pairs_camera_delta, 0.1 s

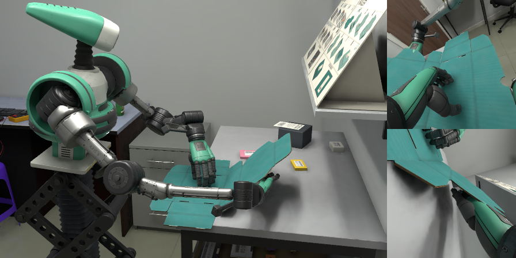R 234 233 1302, 62 62 49, -1 -62 79, 30, tips 55 104 75, 27 144 97, 5 153 102, -17 145 97, -39 120 89. L 15 177 1481, 1 96 29, -29 -28 92, 61, tips 14 -8 124, 21 -83 125, 4 -84 125, -12 -86 121, -28 -88 109. Base. Camera 636, -1 -95 -30

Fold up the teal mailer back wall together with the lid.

R: position x=+1 y=+1 z=+0 rotation rx=+0.0 ry=+0.0 rz=+0.1 grip=+1 thumb thumb_x=+0 thumb_y=+0 thumb_z=+0 index index_x=+0 index_y=+0 index_z=+0 middle middle_x=+0 middle_y=+0 middle_z=+0 ring ring_x=+0 ring_y=+0 ring_z=+0 little little_x=-1 little_y=+2 little_z=-3 | L: position x=+1 y=-4 z=+0 rotation rx=-0.3 ry=-0.3 rz=+0.0 grip=+1 thumb thumb_x=+1 thumb_y=-1 thumb_z=+0 index index_x=+0 index_y=-1 index_z=+0 middle middle_x=+0 middle_y=-1 middle_z=+0 ring ring_x=+0 ring_y=+0 ring_z=+0 little little_x=+0 little_y=+0 little_z=+0 | base forward=+0 left=+0 turn_left=+0.0
